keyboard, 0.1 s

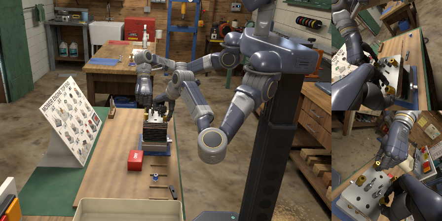R -57 530 1202, 0 100 1, 12 1 -99, 8, tips 14 30 123, 15 62 124, 7 44 64, -10 41 57, -22 42 52. L 27 529 1119, 0 100 0, 60 0 -80, 14, tips 16 -26 124, 15 -68 125, 7 -43 71, -10 -40 63, -21 -39 57. Base. Camera 722, 2 41 91, 100 -6 0

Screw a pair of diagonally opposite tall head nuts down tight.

R> q2 x8 thumb 2 13 -4 index 3 -11 -4 middle 0 0 2 ring 0 0 1 little 0 -1 1 L> q9 x1 middle -1 0 2 ring 0 0 1
